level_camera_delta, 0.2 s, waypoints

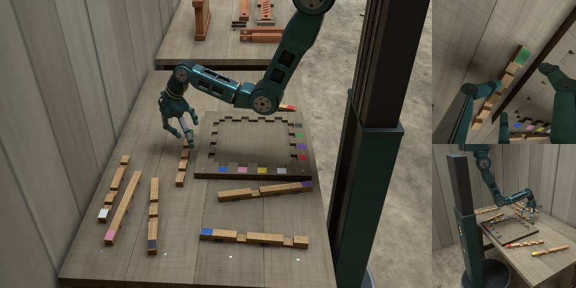R -147 844 1202, 17 99 0, 98 -17 -7, 95, tips 0 -14 152, 66 38 153, -67 39 153. Base. Camera 890, -2 60 80, 100 4 0

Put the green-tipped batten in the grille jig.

R498509500500499500501t500500500i500500499m501500499
